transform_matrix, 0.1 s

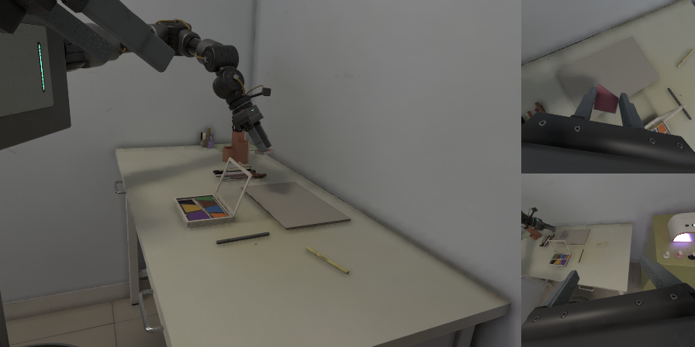R 502 -362 417, 57 60 -56, 73 -69 -1, 110. L 597 382 164, 56 -11 -82, -23 -97 -2, 41. Camera 652 -715 420, -5 95 -30, 100 7 6
right matrix: 0.390 0.726 0.566 0.502 0.403 -0.688 0.604 -0.362 0.828 -0.007 -0.561 0.417; gripper: 0.110
left matrix: 0.795 -0.225 0.563 0.597 -0.196 -0.974 -0.113 0.382 0.574 -0.021 -0.819 0.164; gripper: 0.041

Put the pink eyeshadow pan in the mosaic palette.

right matrix: 0.392 0.724 0.568 0.502 0.402 -0.690 0.602 -0.362 0.827 -0.007 -0.562 0.417
left matrix: 0.731 -0.454 0.510 0.541 -0.385 -0.891 -0.243 0.350 0.564 -0.019 -0.825 0.182; gripper: 0.036
